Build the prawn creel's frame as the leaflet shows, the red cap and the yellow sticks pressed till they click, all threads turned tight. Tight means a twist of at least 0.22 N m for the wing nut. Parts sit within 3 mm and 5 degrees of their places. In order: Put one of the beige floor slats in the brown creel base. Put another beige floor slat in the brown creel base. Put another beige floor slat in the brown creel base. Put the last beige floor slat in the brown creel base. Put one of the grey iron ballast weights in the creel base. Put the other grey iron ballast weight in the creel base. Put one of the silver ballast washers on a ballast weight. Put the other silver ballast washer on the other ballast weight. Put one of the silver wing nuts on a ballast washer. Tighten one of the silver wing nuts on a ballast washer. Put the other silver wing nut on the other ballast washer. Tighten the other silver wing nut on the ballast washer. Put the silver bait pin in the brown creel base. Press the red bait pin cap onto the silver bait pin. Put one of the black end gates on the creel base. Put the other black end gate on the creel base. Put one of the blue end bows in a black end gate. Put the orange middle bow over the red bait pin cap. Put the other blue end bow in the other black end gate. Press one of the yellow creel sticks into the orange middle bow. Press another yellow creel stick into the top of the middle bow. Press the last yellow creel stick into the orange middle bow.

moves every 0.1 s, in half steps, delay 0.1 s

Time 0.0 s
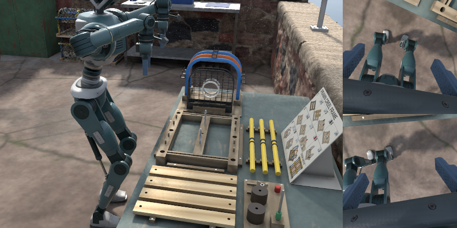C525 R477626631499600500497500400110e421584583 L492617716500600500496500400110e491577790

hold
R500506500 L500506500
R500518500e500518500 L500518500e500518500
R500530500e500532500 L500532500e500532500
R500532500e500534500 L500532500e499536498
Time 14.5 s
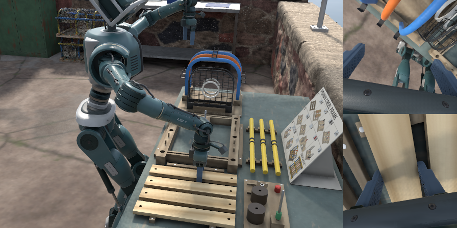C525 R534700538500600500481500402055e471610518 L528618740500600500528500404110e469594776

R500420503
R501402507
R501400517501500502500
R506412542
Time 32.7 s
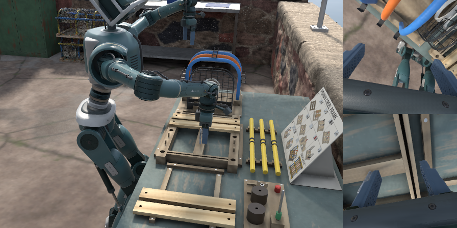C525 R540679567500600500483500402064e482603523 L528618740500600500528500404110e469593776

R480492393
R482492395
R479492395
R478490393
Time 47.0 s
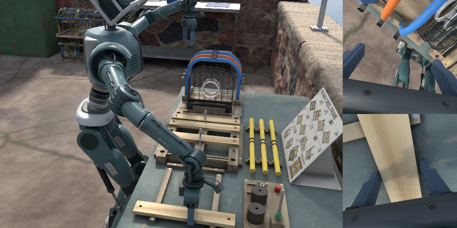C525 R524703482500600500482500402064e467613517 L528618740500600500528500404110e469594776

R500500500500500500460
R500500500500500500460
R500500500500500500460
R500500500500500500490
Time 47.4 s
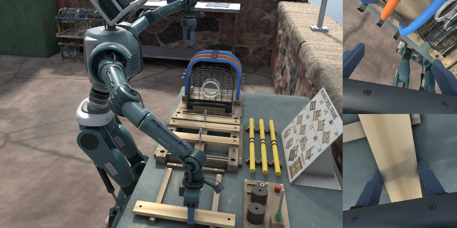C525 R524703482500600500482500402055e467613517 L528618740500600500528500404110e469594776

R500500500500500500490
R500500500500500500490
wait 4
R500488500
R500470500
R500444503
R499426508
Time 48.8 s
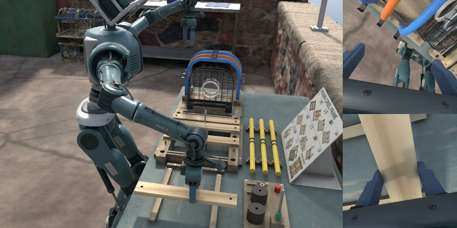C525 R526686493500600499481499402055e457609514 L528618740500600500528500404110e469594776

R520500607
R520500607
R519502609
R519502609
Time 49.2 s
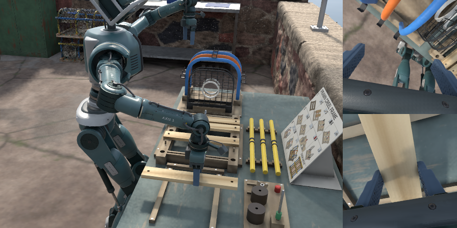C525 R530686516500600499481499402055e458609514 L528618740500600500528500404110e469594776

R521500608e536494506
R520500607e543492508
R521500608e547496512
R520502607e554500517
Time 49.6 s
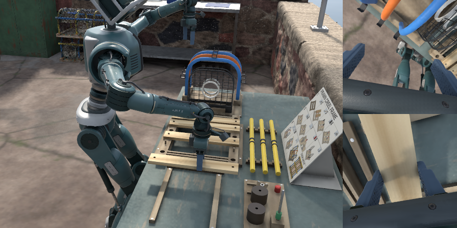C525 R535687539500600499481500402055e467608516 L528618740500600500528500404110e469594776

R520500607501498502500e559498521
R520500607e564498527
R520500607e566498531
R518500605
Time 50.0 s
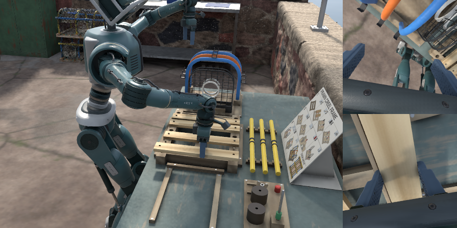C525 R539687562499600500482500402055e480608522 L528618740500600500528500404110e469594776

R518500595
R516500581
R512502561
R508506543
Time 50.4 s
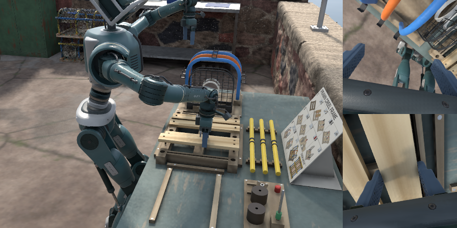C525 R542687580499600500482500402055e492609529 L528618740500600500528500404110e469594776

R504512523
R501516507
R500510500
hold
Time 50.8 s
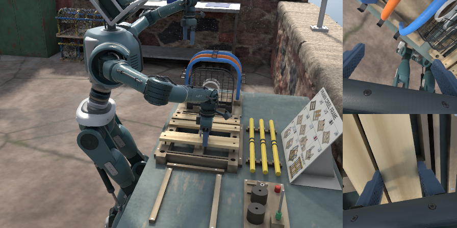C525 R543690583500600500482500402055e494610531 L528618740500600500528500404110e469594776

hold
R503504503
R504510507
R502516506
R501518502
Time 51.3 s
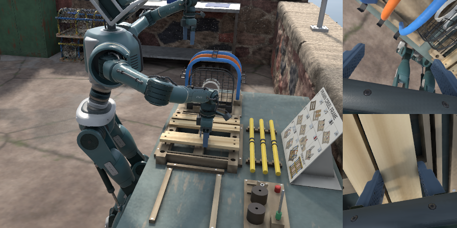C525 R543691584500600500482500402055e495611532 L528618740500600500528500404110e469594776

R500520500
R500518500e503504503
R500516500e503502503
R500514500e501502502
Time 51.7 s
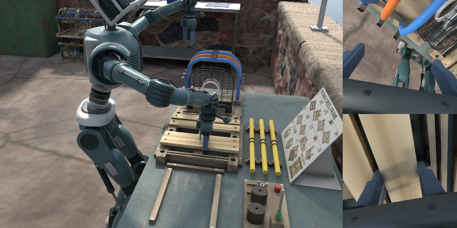C525 R543695584500600500482500402055e496612533 L528618740500600500528500404110e469593776

Re500502500
hold
hold
R500500500500500500510
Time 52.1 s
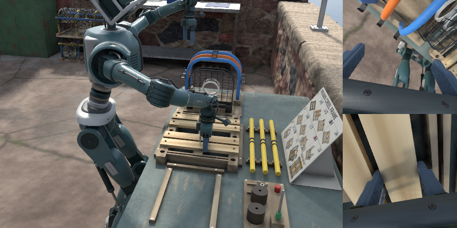C525 R543697584500600500482500402055e496612533 L528618740500600500528500404110e469593776

R500500500500500500506
hold
hold
R500498500
R500490500
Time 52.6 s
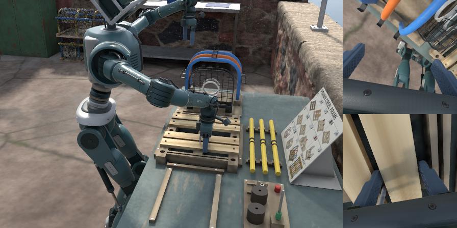C525 R543697584500600500482500402061e496612533 L528618740500600500528500404110e469593776

R500476500
R500454500
R500434500
R500424500
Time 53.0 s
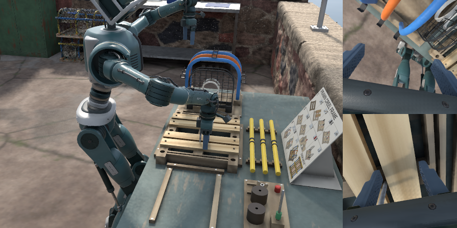C525 R543690584500600500482500402061e494609532 L528618740500600500528500404110e469593776

R498424501e491466492 Le502500499
R497438500
R500452500
R500468500
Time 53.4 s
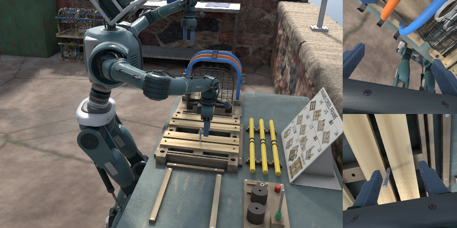C525 R543675584500600500482500402061e493603530 L528618740500600500528500404110e469593776

R500480500
R500490500
hold
hold
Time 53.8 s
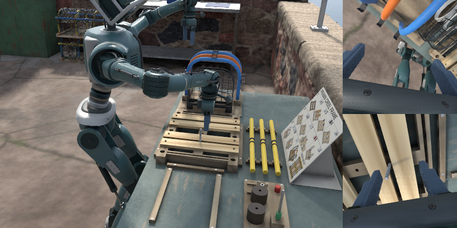C525 R543671584500600500482500402061e492603530 L528618740500600500528500404110e469593776

hold
B499498502
B498495507
B496490512
B494486517
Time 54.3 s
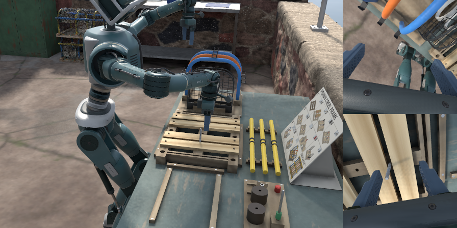C525 R544671584500600500484500401061e494603529 L526618740500600500529500404110e466593775

B493482521
B492478526
B490474529
B489472533
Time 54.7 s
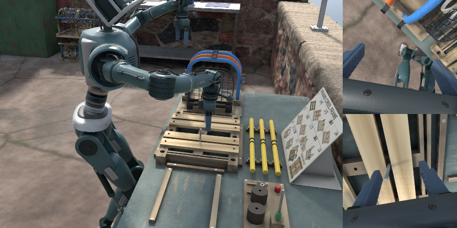C525 R545671583500600500491500400061e499603525 L516618737500600500536500407110e453593768

B488469536
B488466540
B487464542
B487463543
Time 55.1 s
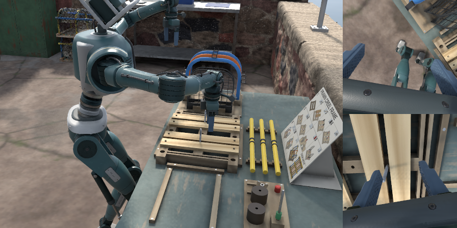C525 R547671583500600500503500400061e509603519 L500618732500600500547500412110e434593755

B486462545
B486461546
B486461546
B486461545
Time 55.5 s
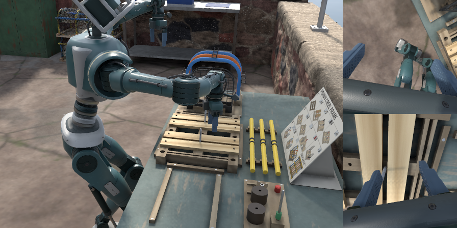C525 R549671582500600500516500401061e520603514 L483618724500600500559500419110e415593738

B486462545
B486463544
B487464542
B488466539
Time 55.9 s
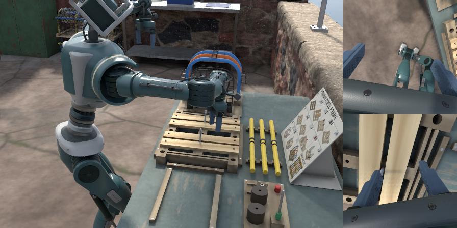C525 R552671582500600500529500404061e532603511 L467618713500600500569500427110e398593719

B489469536
B489472533
B490475530
B492478526
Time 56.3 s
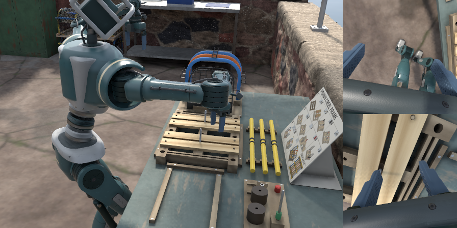C525 R554671582500600500539500408061e541603509 L456618704500600500576500435110e387593702

B493482521
B495486517
B496490512
B498494507
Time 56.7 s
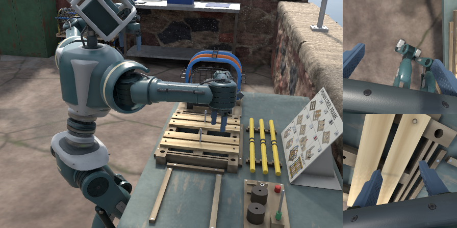C525 R555671582500600500544500410061e546603509 L451618699500600500579500439110e381593693

hold
hold
hold
hold
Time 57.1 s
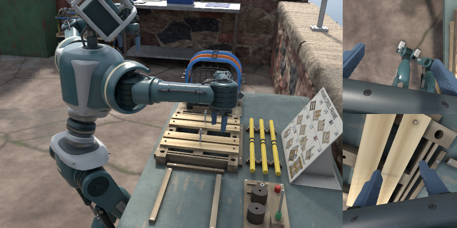C525 R555671582500600500544500410061e546603509 L450618699500600500579500439110e381593693

hold
R500488497
R502476490
R507480468500502500500
R513492442500502500503
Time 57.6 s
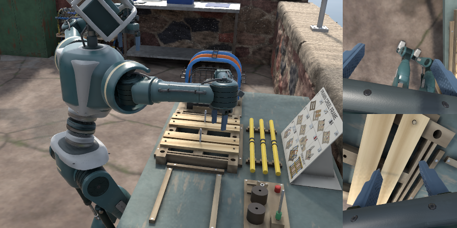C525 R556668581500600500544500410061e545602505 L450618699500600500579500439110e381593693

R520504418500504500500
R522514403500504500503
R524518396500504500500
R524518393500504500500
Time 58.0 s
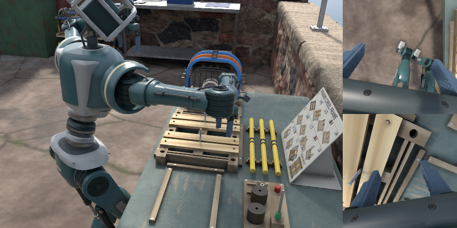C525 R560670562500600500542500409066e538605488 L450618699500600500579500439110e381593693

R524518393498504501500
R524518393498504501504
R526518391500506500500
R526518394499506498500
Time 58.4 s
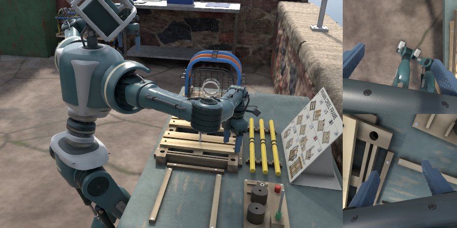C525 R565673539499600500539501408070e526607473 L450618699500600500579500439110e381593693

R526518394499504498500
R526516394500504500503
R524518393500504500500e453508469
R526518394500504500500e460510474
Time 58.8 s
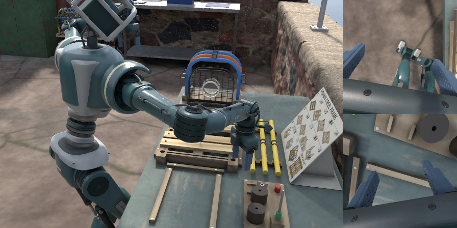C525 R570677516500600501535501406073e515609465 L450618699500600500579500439110e381593693

R526518394499504498500e468510480
R524516396497506500503e474506485
R520516407
R516516423500504500500
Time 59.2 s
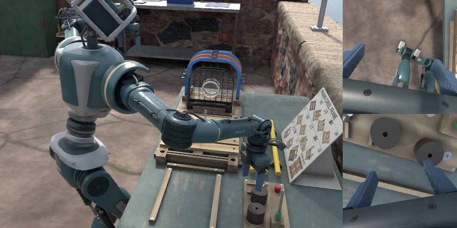C525 R576681494499600500532500405076e509610461 L450618699500600500579500439110e381593693

R513524447
R508532469
R505530488
R503522497
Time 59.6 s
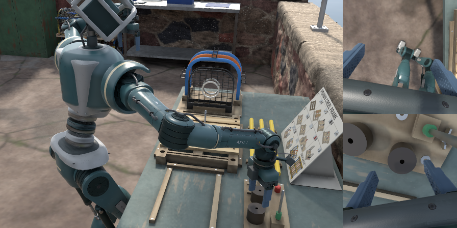C525 R578686483499600500531500405076e510610461 L450618699500600500579500439110e381593693

R500512500
hold
hold
hold
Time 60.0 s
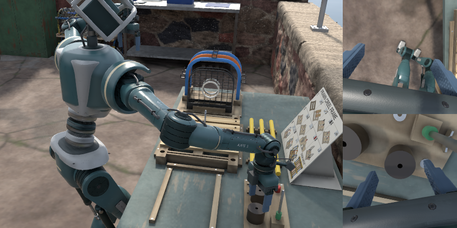C525 R578688483500600500531500405076e510610461 L450618699500600500579500439110e381593693

R497510500
R497522500
R497532500
R498536501
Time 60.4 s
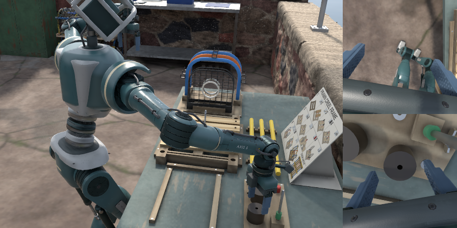C525 R578692483500600500531500405076e511610462 L450618699500600500579500439110e381593693

R498538501
R500534500
R502526499
R500518500
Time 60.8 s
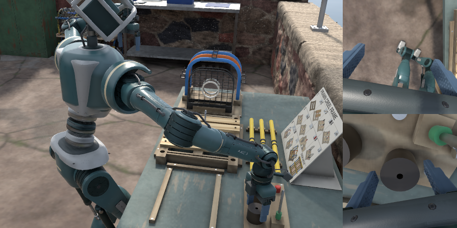C525 R577700483500600500531500405076e514610464 L450618699500600500579500439110e381593693

hold
R500502500
hold
R500500500500502500460
R500500500500500500460
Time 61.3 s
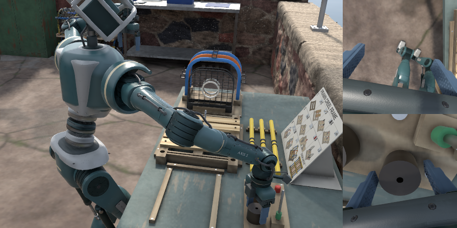C525 R577701483500600500531500405076e514610464 L450618699500600500579500439110e381593693

R500500500500500500460
R500500500500500500460
R500500500500500500460
R500500500500500500490
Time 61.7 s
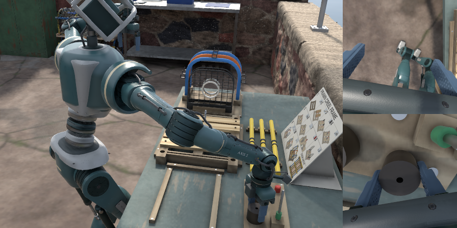C525 R577701483500600500531500405056e514610464 L450618699500600500579500439110e381593693

R500500500500500500490
R500500500500500500490
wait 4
R500486500
R500470503
R500442513
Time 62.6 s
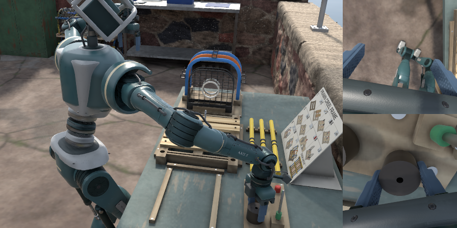C525 R577699483499600499531500405056e513610463 L451618698500600500579500439110e381593693

R495420525e474506485
R489422552e484506490
R485442578e500502500
R482464596
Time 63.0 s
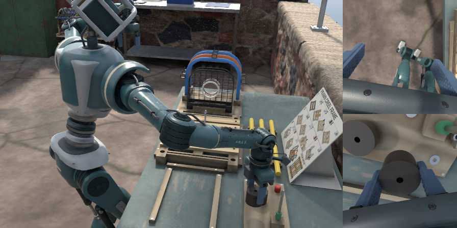C525 R575685493500600499530499405056e510610461 L451618699500600500579500439110e381593693

R480478603
R480484606
R479484605
R479484605
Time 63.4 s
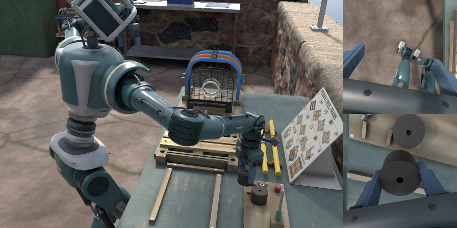C525 R571682516500600499530499405056e518609466 L451618699500600500579500439110e381593693

R479484605
R480484606
R480484606
R480484603e553490557
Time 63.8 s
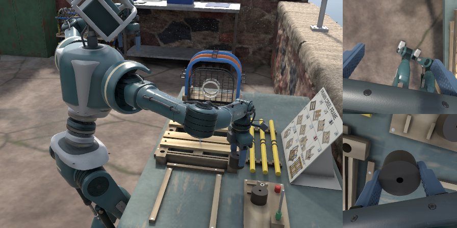C525 R567680539500600499530499405056e529608476 L451618699500600500579500439110e381593693

R479484605e553486565 Le500498500
R479482605e551484575
R479482605e548490578
R480482603503498500500e542492580
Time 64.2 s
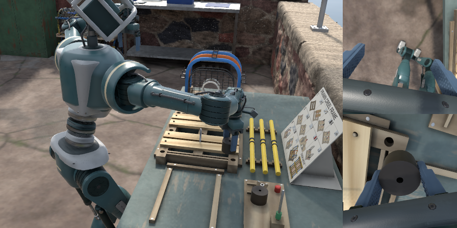C525 R563677561500600499530499405056e540605492 L451618699500600500579500439110e381593693

R479484605e537490584
R480484603e532486591
R479484605500500500500
R479482605
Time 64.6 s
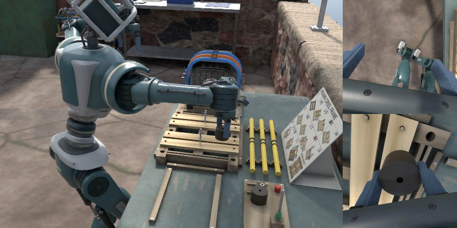C525 R558675584499600500531500405056e547603511 L451618699500600500579500439110e381594693

R480484603
R480484603
R480484603
R479482605e493494597
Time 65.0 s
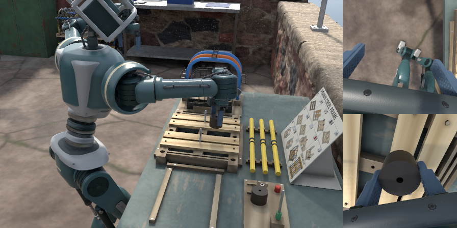C525 R554673606499600500531500405056e549603533 L451618699500600500579500439110e381594693

R479482602e486492601
R480482603e479496599
R480484601e473504599
R481484589e470504588
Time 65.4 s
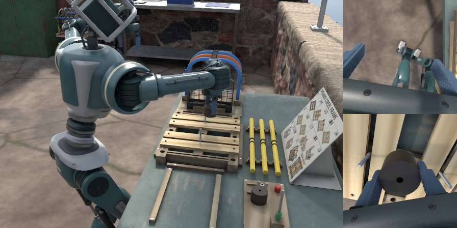C525 R550671629499600500531500405056e545603554 L451618699500600500579500439110e381593693

R485488573e470504576
R490492556e473500555
R492494541
R497502521
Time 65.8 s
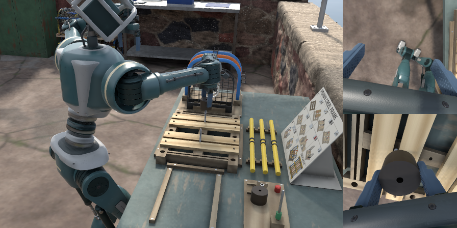C525 R547670642500600500531500405056e539604567 L451618699500600500579500439110e381594693

R500506506
R502506499
hold
hold
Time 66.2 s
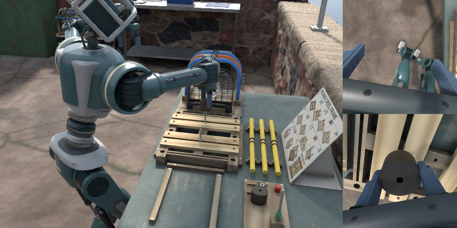C525 R547672643500600500531500405056e538605568 L451618699500600500579500439110e381594693

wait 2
R500502500
R502508499
R502512499
R502514499
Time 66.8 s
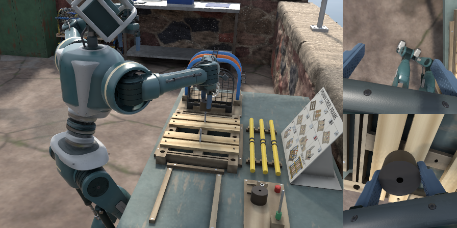C525 R547674643500600500531500405056e538606568 L451618699500600500579500439110e381594693

R499522498
R498530501
R498538501
R500542500
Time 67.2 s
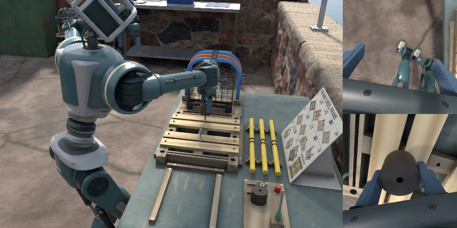C525 R547680643499600500531500405056e538611569 L451618699500600500579500439110e381594693

R502536499
R499526498
R499516498e498508507
R500510500e498504507
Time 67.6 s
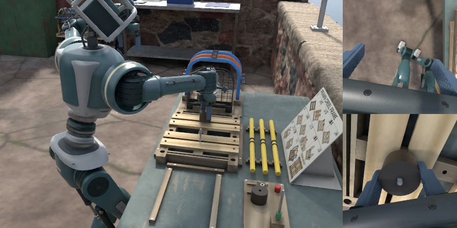C525 R547689642499600500531500405056e537615570 L451618699500600500579500439110e381594693

Re498498501
hold
hold
hold
